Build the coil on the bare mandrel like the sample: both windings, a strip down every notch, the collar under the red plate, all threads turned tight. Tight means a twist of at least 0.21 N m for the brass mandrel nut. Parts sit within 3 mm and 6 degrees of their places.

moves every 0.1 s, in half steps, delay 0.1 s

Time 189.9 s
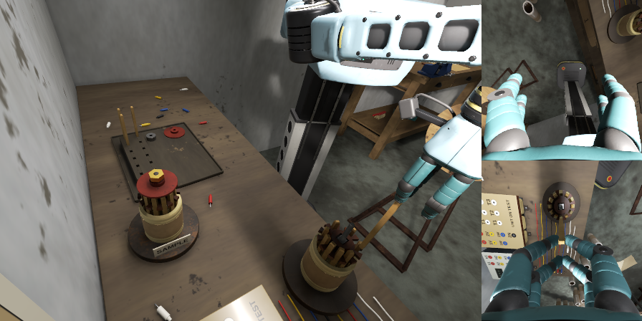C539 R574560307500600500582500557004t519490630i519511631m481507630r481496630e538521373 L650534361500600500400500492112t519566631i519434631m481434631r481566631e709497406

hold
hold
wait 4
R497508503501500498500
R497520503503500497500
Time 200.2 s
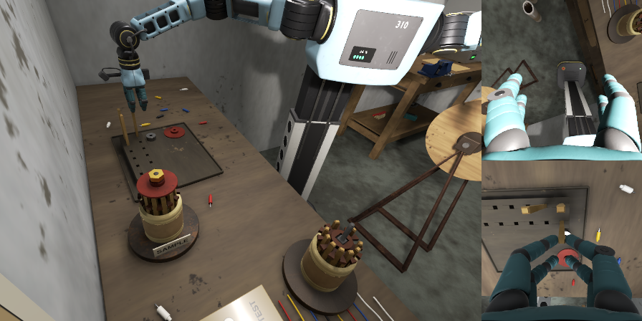C539 R423604436500600500447500585008t518488631i519513631m481512631r481488631e485523473 L649534361500600500400500492112t519566631i519434631m481434631r481566631e709497406

Rt500498500i500501500m500496500r500504500
hold
Rm500496501r500504501
Rm500496500r500504500
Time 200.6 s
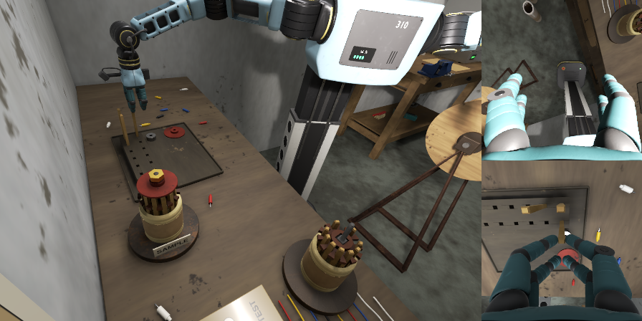C539 R423604436500600500447500585010t518487631i519513631m481508631r481492631e485523473 L649534361500600500400500492112t519566631i519434631m481434631r481566631e709497406

Ri500499500m500498500r500502500
Rt500506498i500490496m500492496r500508496
Rt500504500i500495500m500497500r500503500
Rt501500500i500499500m500498499r500502499
Rt500505498i500491496m500490495r500510495
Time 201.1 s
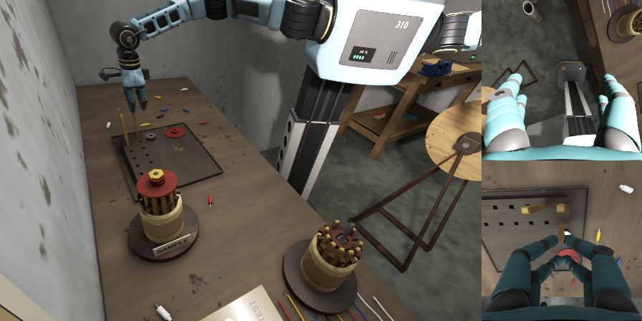C539 R423604436500600500447500585006t518488631i519511631m481507631r481494631e485523473 L649534361500600500400500492112t519566631i519434631m481434631r481566631e709497406

Rt500510495i500482491m500482490r500518490
Rt500514493i500479488m500478487r500522487
Rt500513494i500480490
R502486501i500480490
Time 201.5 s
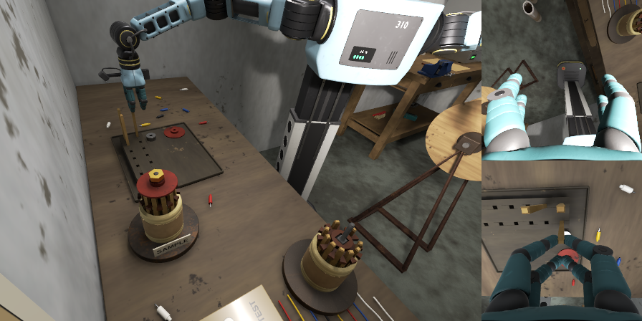C539 R423604436500600500447500585004t519489630i519510630m481505630r481495631e485523473 L649534361500600500400500492112t519566631i519434631m481434631r481566631e709497406

R502466501
R503442503
R503422503e510478513
R519418490
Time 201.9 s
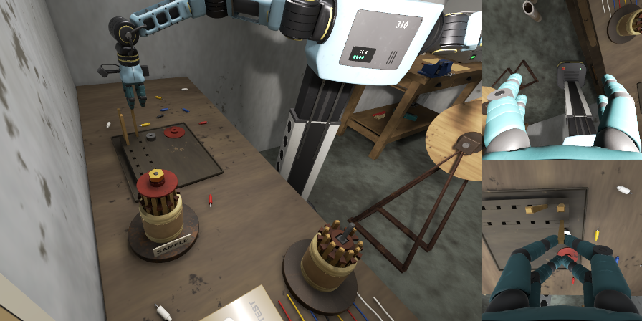C539 R423600436500600500447500585004t519489630i519510630m481505630r481495631e486521474 L649534361500600500400500492112t519566631i519434631m481434631r481566631e709497406

R550426467
R579440442500502500500
R601454426501506498500
R612462419501510498500e514476515
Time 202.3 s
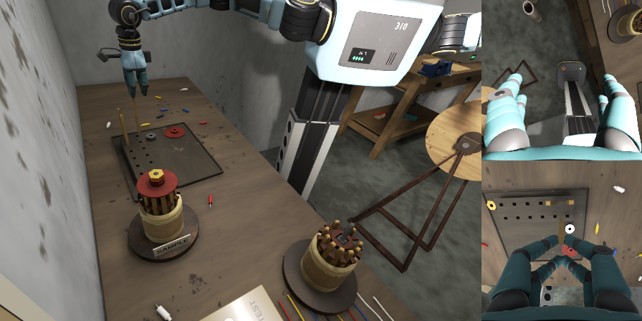C539 R429588432499600500448500585004t519489630i519510630m481505630r481495631e489516478 L649534361500600500400500492112t519566631i519434631m481434631r481566631e709498406

R617468416501512498500e509482508
R617470416498514499500e504484501
R619472415498512499500e498488493
R619474415498512499500e490494484
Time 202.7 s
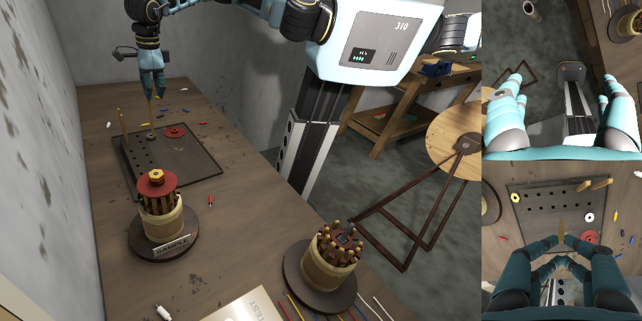C539 R447582418499600501453499588004t519489630i519510630m481505630r481495631e490512480 L649534361500600500400500492112t519566631i519434631m481434631r481566631e709498406

R620474416500510497500
R620474416500510497500
R619474415498510499500
R619474415498512499500
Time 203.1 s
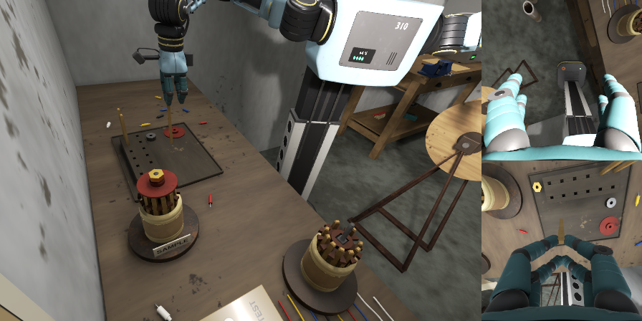C539 R466578404499600501458499591004t519489630i519510630m481505630r481495631e489511476 L649534361500600500400500492112t519566631i519434631m481434631r481566631e709497406

R620474416498512499500
R620474416500510497500e462520422
R619474415498510499500
R619474415498510499500
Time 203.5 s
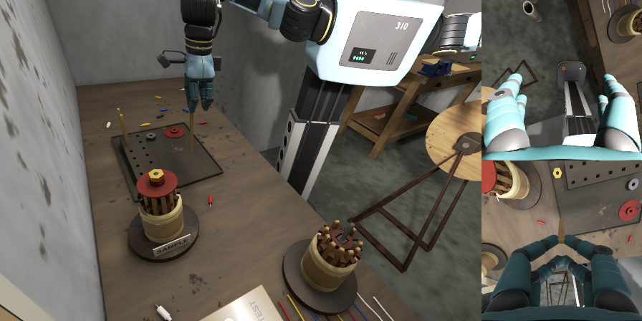C539 R485574390499600501464499593004t519489630i519510630m481505630r481495631e483511466 L649534361500600500400500492112t519566631i519434631m481434631r481566631e709497406

R619474415498510499500
R619476415498510499500
R619474415498510499500
R617474416498510499500
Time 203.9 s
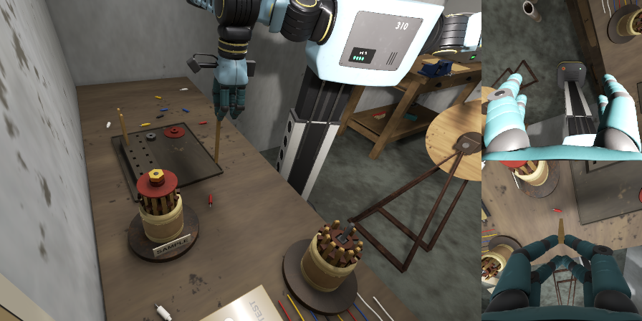C539 R504570376499600501469499595004t519489630i519510630m481505630r481495631e478517447 L649534361500600500400500492112t519566631i519434631m481434631r481566631e709497406

R617474416498510499500
R617474416498510499500
R619474418498510499500
R619474418498510499500e564534355
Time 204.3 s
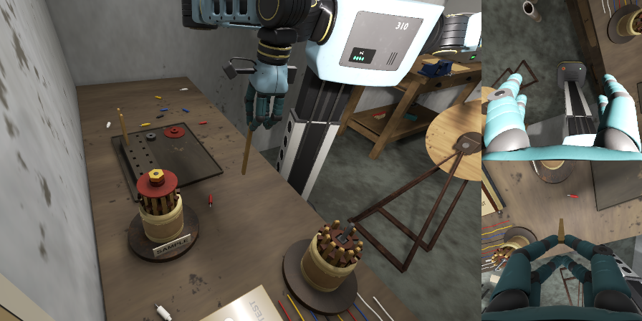C539 R522566361499600501475499597004t519489630i519510630m481505630r481495631e480526423 L649534361500600500400500492112t519566631i519434631m481434631r481566631e709497406

R619474418498510499500e577518365
R619474418498510499500e582490378
R619474418498510499500e588466389
R619476418497510500500e593456398
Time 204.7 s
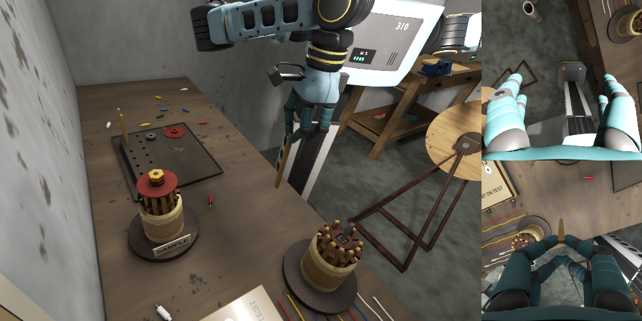C539 R541562347500600501481499598004t519489630i519510630m481505630r481495631e491530400 L649534361500600500400500492112t519566631i519434631m481434631r481566631e709497406

R616474418497512500500e601450410 Le498502499
R614476416497514500500e609454420
R616478415497514500500e620458429
R609482420497510500500
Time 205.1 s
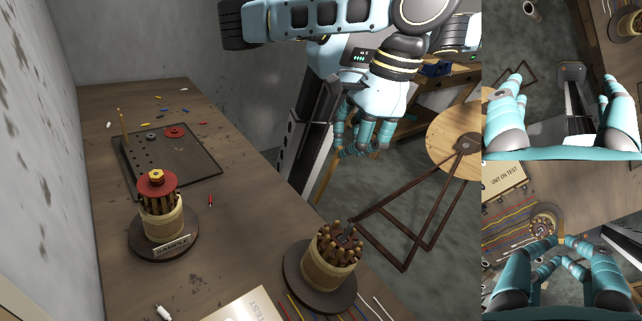C539 R561558333500600501487499599004t519489630i519510630m481505630r481495631e507523384 L649535361500600500400500492112t519566631i519434631m481434631r481566631e709497406

R600492427
R575506443
R544522467
R517528486i501480490
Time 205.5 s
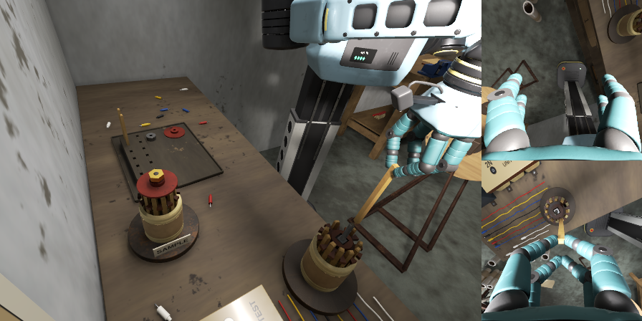C539 R578556321499600502492498600004t519489630i519510630m481505630r481495631e527518375 L650535361500600500400500492112t519566631i519434631m481434631r481566631e709497406

Ri501480490
Ri501480490
Ri501480490
Ri501480490
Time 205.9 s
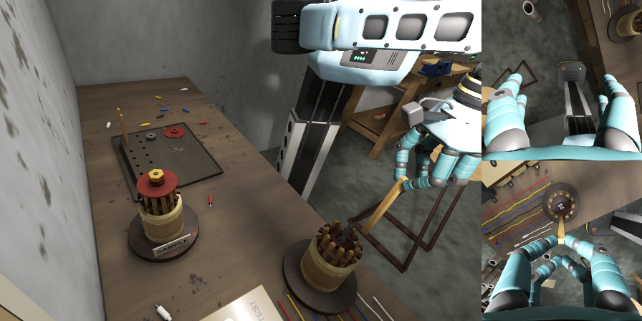C539 R580560319499600501492499600004t519489630i519510630m481505630r481495631e529519374 L649534361500600500400500492112t519566631i519434631m481434631r481566631e709497406

Ri501480490
Ri501480490
Ri501480490
R496500505i501480490
Ri501480490
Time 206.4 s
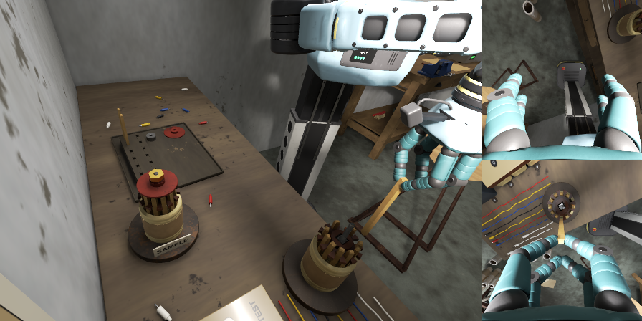C539 R580560319499600500492500600004t519489630i519510630m481505630r481495631e529519374 L650534361500600500400500492112t519566631i519434631m481434631r481566631e709497406

Ri501480490
Ri501480490
Ri501480490
Ri502480490
Ri502480490
Ri502480490
Ri502480490
Ri502480490
Ri502480490
Ri502480490
Ri502480490
Ri502480490
Ri502480490
Ri502480490
R497504503500502500500i502480490
R497514503i502480490
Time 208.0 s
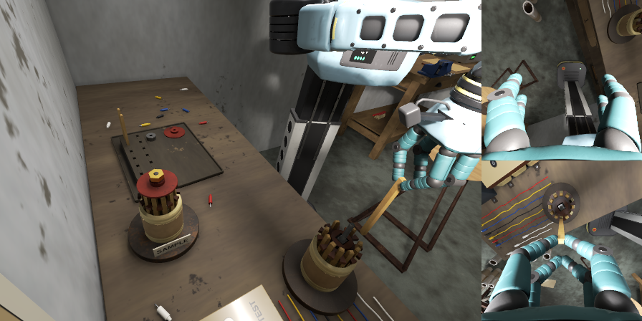C539 R580560319500600500492500600004t519489630i519510630m481505630r481495631e529520375 L649534361500600500400500492112t519566631i519434631m481434631r481566631e709497406

R497526503i502480490
R497538503i502480490
R499542502i502480490
R497542503i502480490
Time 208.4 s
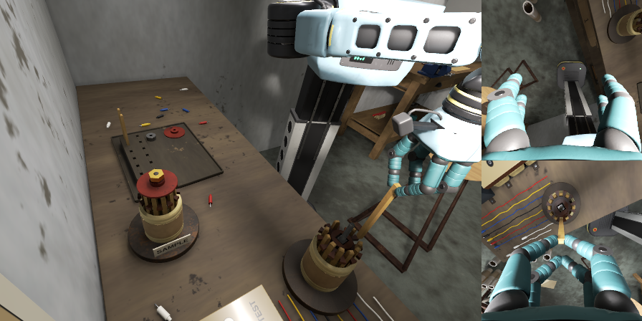C539 R579565319499600500492499600004t519489630i519510630m481505630r481495631e528521375 L649534361500600500400500492112t519566631i519434631m481434631r481566631e709497406

R499542502i502480490
R499548504i502480490
R499556504i502480490
R500560503i502480490
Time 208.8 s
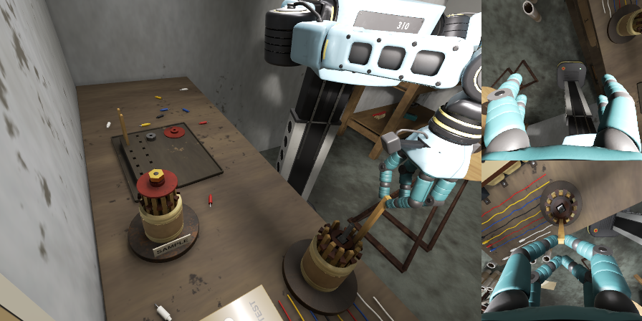C539 R579572319499600500492499600004t519489630i519510630m481505630r481495631e527525375 L649534361500600500400500492112t519566631i519434631m481434631r481566631e709497406

R500568503i502480490
R499580502i502480490
R499584504i502480490
R499576504i502480490
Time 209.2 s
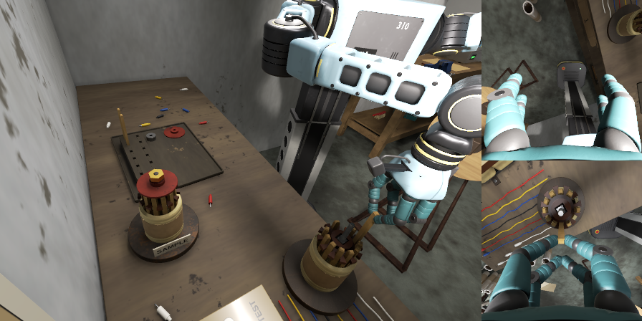C539 R579584319499600501492499600004t519489630i519510630m481505630r481495631e527529375 L649534361500600500400500492112t519566631i519434631m481434631r481566631e709497406

R500560503i502480490
R500548503i502480490
R499534502i502480490
R497520503i502480490
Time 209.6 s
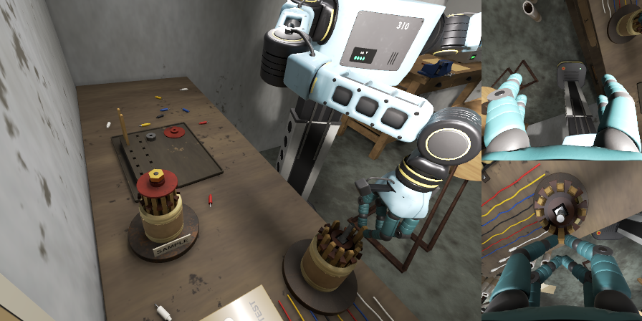C539 R579594319500600501492499600004t519489630i519510630m481505630r481495631e528534375 L649534361500600500400500492112t519566631i519434631m481434631r481566631e709497406

Ri502480490
Ri502480490
Ri502480490
Ri502480490
Rt500509496i502484492m500484491r500516491
Rt500503499i501495498m500494498r500506498
Rt500499500i500501500m500501500r500499500
Rt500497500i500503500m500503500r500497500
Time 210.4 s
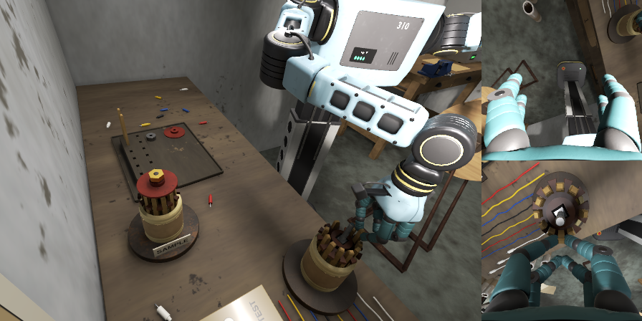C539 R579596319500600500492500600006t519489630i519510630m481506631r481494631e528535376 L649534361500600500400500492112t519566631i519434631m481434631r481566631e709497406

R500494503t500495500i500505500m500505500r500495500
R500476503500498500500t500494500i500506500m500509500r500491500
R496456505t500496501i500504500
R481436516500494500500t500500501r500494500
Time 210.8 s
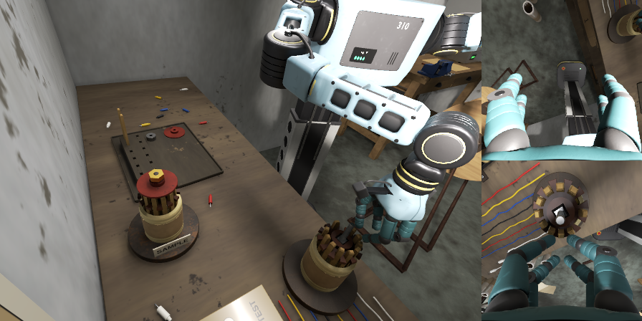C539 R579594319500600500492500600017t519483630i519516631m481513631r481488631e528535376 L649534361500600500400500492112t519566631i519434631m481434631r481566631e709497406

R458430530500492500500m500503500
R429442552498490499500t500501500
R404460568500490500500r500499500
R388478578500490500500
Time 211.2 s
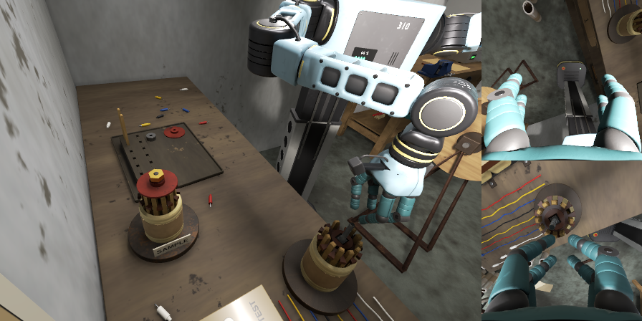C539 R572584324500600499488501599017t519483631i519517631m481517631r481484631e520531378 L650535361500600500400500492112t519566631i519434631m481434631r481566631e709497406

R381490582502490501500
R380498584503490500500
R381502585503490500500
R381504585503490500500
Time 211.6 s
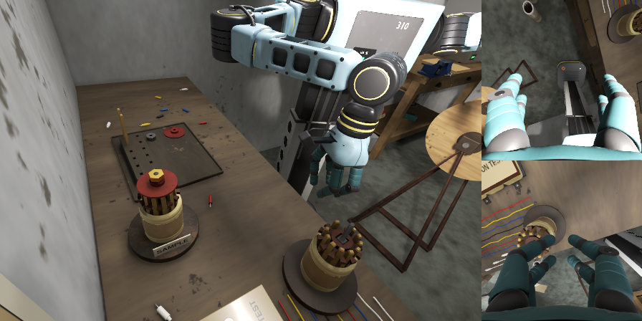C539 R553583336500600499482501598017t519483631i519517631m481517631r481483631e501530389 L649534361500600500400500492112t519566631i519434631m481434631r481566631e709497406

R381504585502490501500
R381506585502490501500
R381506585502492501500
R384508585502492501500
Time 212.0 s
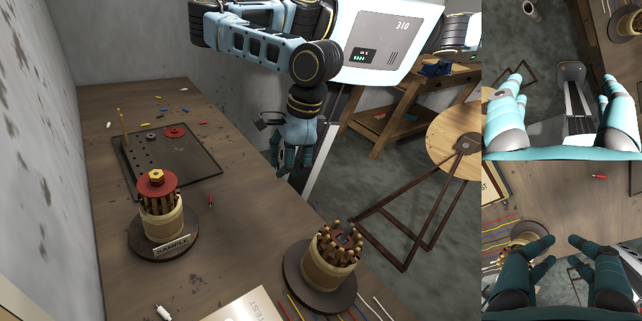C539 R534583349500600499477501597017t519483631i519517631m481517631r481483631e486529407 L649534361500600500400500492112t519566631i519434631m481434631r481566631e709497406

R383508584503492500500
R383508584502492501500
R383508584502492501500
R384506585502492501500e489482623
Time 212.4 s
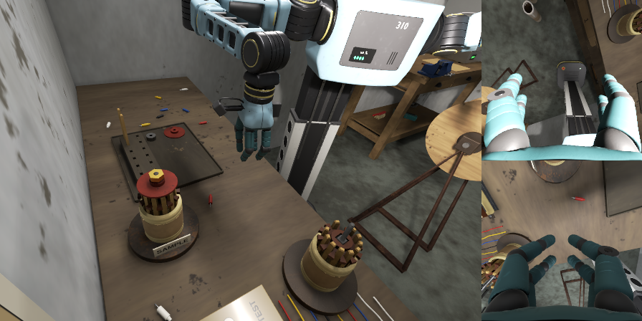C539 R514585363500600499473501596017t519483631i519517631m481517631r481483631e478525428 L649534361500600500400500492112t519566631i519434631m481434631r481566631e709497406

R384506585502492501500
R384506585502490501500
R384506582502490501500
R384506582502490501500
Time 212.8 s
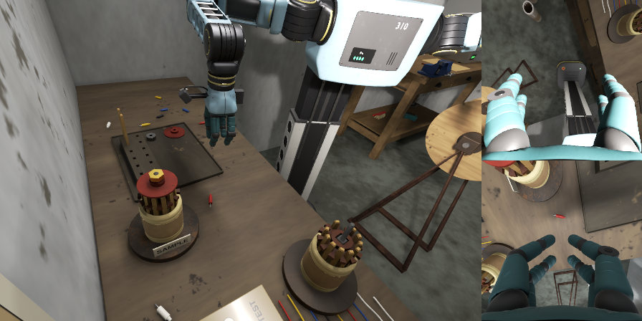C539 R495586376500600499468501595017t519483631i519517631m481517631r481483631e478522448 L649534361500600500400500492112t519566631i519434631m481434631r481566631e709497406

R384506582502490501500
R386506584502490501500e524490576
R386506584502490501500e523494562
R386506584500490500500e523498556
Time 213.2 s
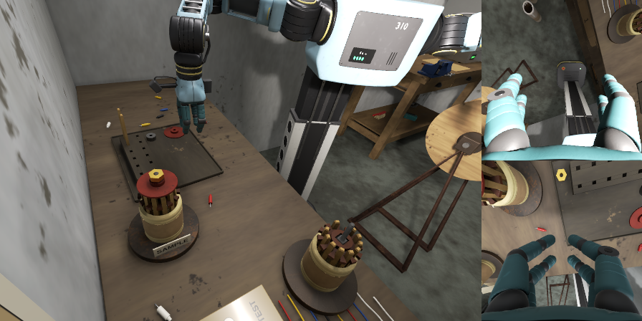C539 R475588389501600500462500593017t519483631i519517631m481517631r481483631e481519463 L649534361500600500400500492112t519566631i519434631m481434631r481566631e709497406

R386506584502490501500e519498543
R384506582500490503500
R386506584500490503500
R384506582500488503500
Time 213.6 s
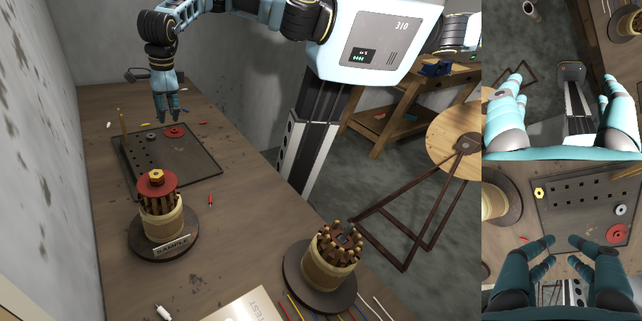C539 R456589402501600500457500590017t519483631i519517631m481517631r481483631e484518471 L649534361500600500400500492112t519566631i519434631m481434631r481566631e709497406

R384508582500488503500e503510508
R384508582502486501500
R386508584502486501500
R384510582502488501500
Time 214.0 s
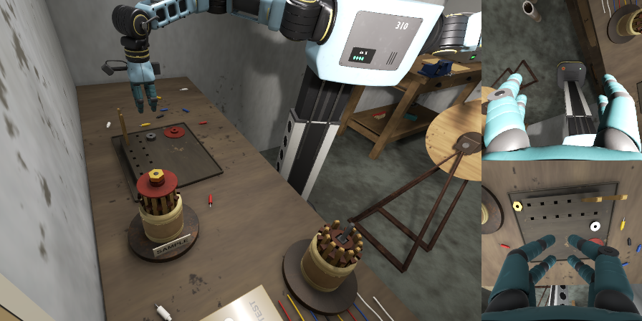C539 R437590415501600500451501587017t519483631i519517631m481517631r481483631e485519473 L649534361500600500400500492112t519566631i519434631m481434631r481566631e709497406

R388512581500490503500
R402518571
R419526557500496503500
R447532536
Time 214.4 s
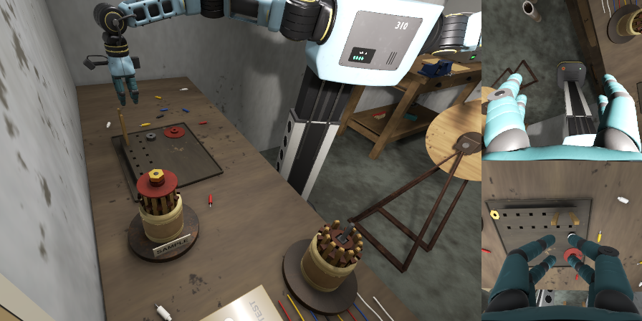C539 R419593428501600500447501585017t519483631i519517631m481517631r481483631e483522468 L649534361500600500400500492112t519566631i519434631m481434631r481566631e709497406

R473534519
R492526506
hold
hold
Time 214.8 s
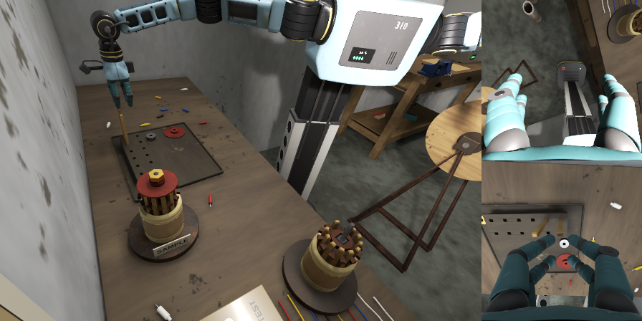C539 R414598431501600500446500584017t519483631i519517631m481517631r481483631e481525463 L649534361500600500400500492112t519566631i519434631m481434631r481566631e709497406

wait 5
R504498501
hold
R504498501
hold
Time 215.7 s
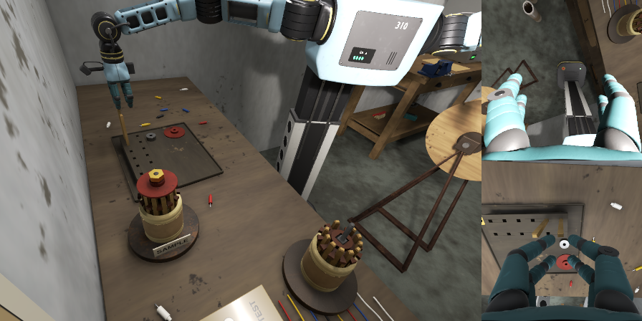C539 R414599431500600500446500584017t519483631i519517631m481517631r481483631e481525463 L649534361500600500400500492112t519566631i519434631m481434631r481566631e709497406

hold
hold
R502498501
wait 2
R503510500499502502500e501512498
R503520500
R503528500499504502500
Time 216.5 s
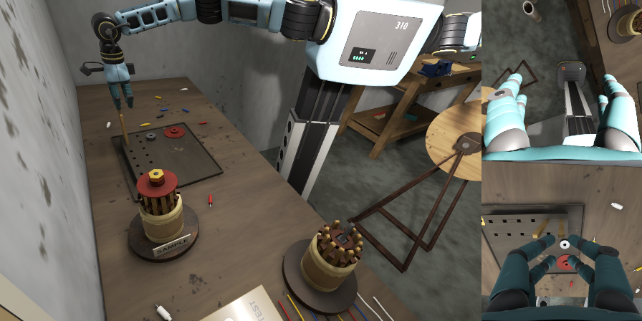C539 R414599430500600500446500584017t519483631i519517631m481517631r481483631e481525463 L649534361500600500400500492112t519566631i519434631m481434631r481566631e709497406

R502528501
hold
R502508501500500500500
R503502503
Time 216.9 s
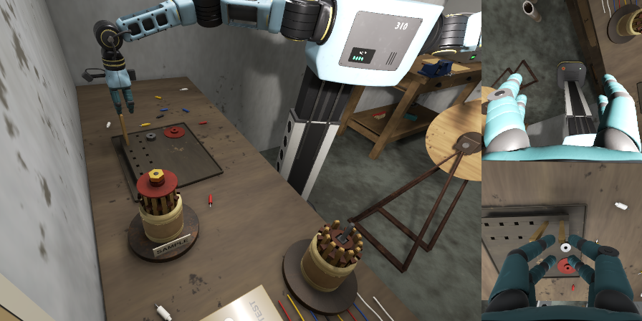C539 R414604430500600500448500585017t519483631i519517631m481517631r481483631e481527463 L649534361500600500400500492112t519566631i519434631m481434631r481566631e709498406

hold
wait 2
Rt500505500i500496500m500495500r500505500
hold
Rt500505500m500495500r500505500
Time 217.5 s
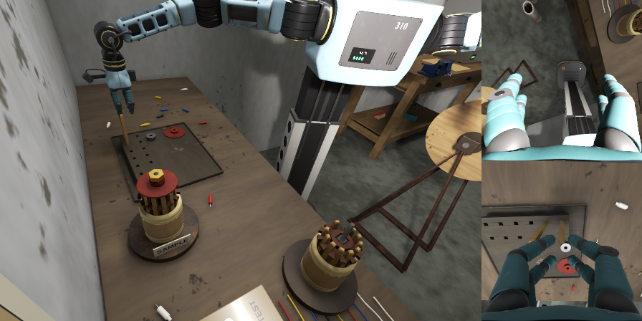C539 R414604430500600500447500585016t519484631i519516631m481516631r481484631e481527462 L649534361500600500400500492112t519566631i519434631m481434631r481566631e709498406

Rt500505500i500496500m500495500r500505500
Rt500505500i500496500m500495500r500505500
Rt500500499i500501500m500495500r500505500
Rt500499500m500495500r500505500
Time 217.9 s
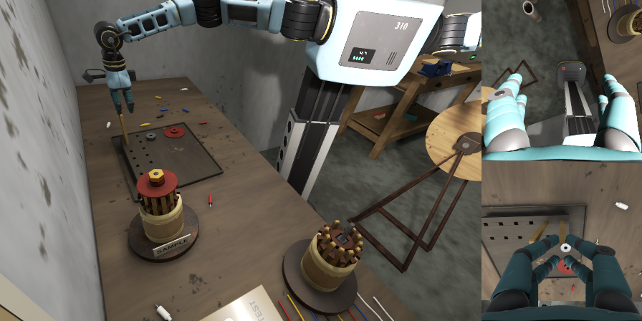C539 R414604430500600500447500585007t519490631i519513631m481510631r481490631e481527463 L649534361500600500400500492112t519566631i519434631m481434631r481566631e709498406

Rt500504498i500495498m500497498r500504498
Rt500510496i500486495m500489494r500511494
Rt500515493i500479490m500482489r500518489
R502486501t500515493i500477489m500480489r500519489
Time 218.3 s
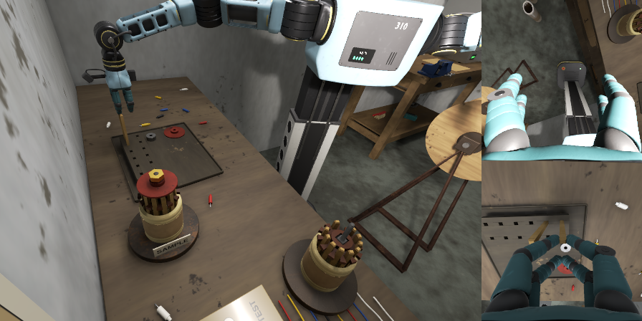C539 R414604430500600500447500585006t519491631i519513631m481506630r481494630e481527462 L649534361500600500400500492112t519566631i519434631m481434631r481566631e709498406

R502466501
R503444503
R503426503
R520422496
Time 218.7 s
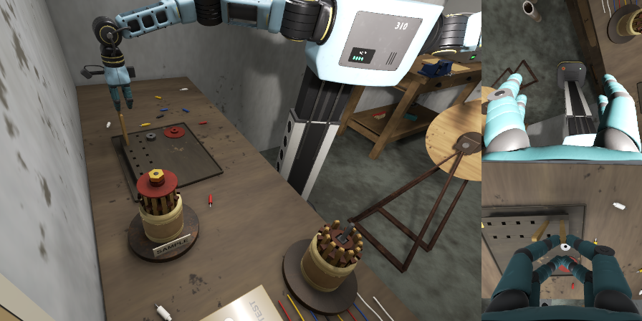C539 R414600430500600500448500585004t519492630i519512631m481505630r481495630e481526463 L649534361500600500400500492112t519566631i519434631m481434631r481566631e709498406

R550426479e519476543
R582438463500498500500e525474553
R606450451500492500500
R619460447498488499500
